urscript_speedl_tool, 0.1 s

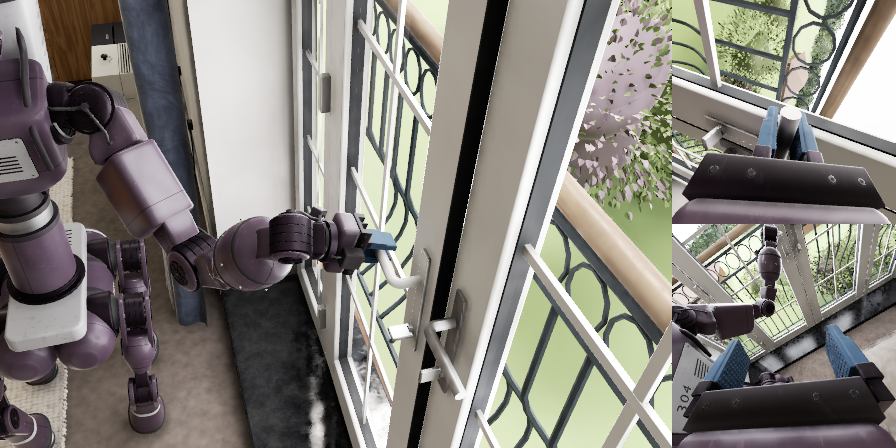R -729 683 763, 96 28 3, -4 24 -97, 94. L 102 766 823, 92 32 24, 31 -95 8, 17. Camera 1862, 2 66 75, 100 -2 0

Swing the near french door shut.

speedl(in_tool([0.000, 0.000, 0.000, 0.00, 0.00, 0.00]), a=5) # right
rq_move(0) # right
speedl(in_tool([-0.009, 0.016, 0.047, 0.00, 0.07, -0.02]), a=5) # left
rq_move(255) # left
